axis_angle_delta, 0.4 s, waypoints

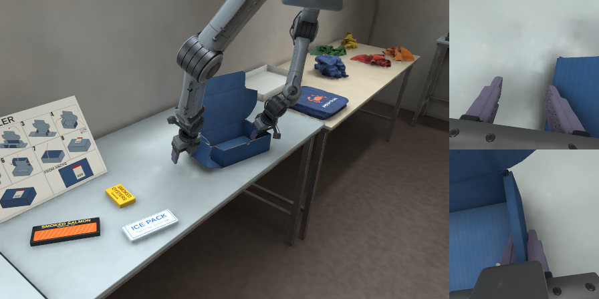R 211 -164 29, 44 -23 -87, -47 -89 0, 13. L 390 158 47, 33 -25 -91, -45 -89 9, 61. Base. Camera -240 1241 818, 34 -79 -51, -91 -42 5

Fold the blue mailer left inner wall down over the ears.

right position: 0.1 0.0 -0.3; rotation: -0.37 -0.93 0.07 1.8; gripper: 0.9
left position: -0.6 -0.7 0.5; rotation: -0.87 0.48 -0.14 2.8; gripper: 6.2
